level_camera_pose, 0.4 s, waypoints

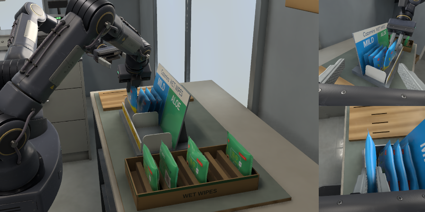R -109 451 1264, -16 81 57, 97 1 26, 16. L -169 409 1470, 66 19 -72, -74 0 -68, 110. Base. Camera 611, -1 38 92, 100 2 0
R473613566484581557597501526016 L458602618566519428426500432110 B500500500

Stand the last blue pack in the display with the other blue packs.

R474624566484581557597500526014
